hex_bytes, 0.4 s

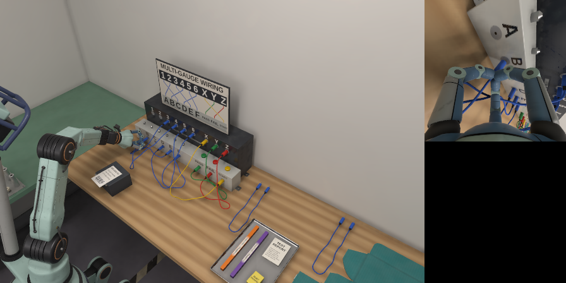R -389 1140 1353, 60 60 53, 78 -57 -25, 1, tips 0 -9 133, 4 3 131, -9 6 133. Base. Camera 1186, -2 65 76, 100 3 0

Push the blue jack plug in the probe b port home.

83681D855800800800FFF8008008007F27F97F980C7F97F3800800800
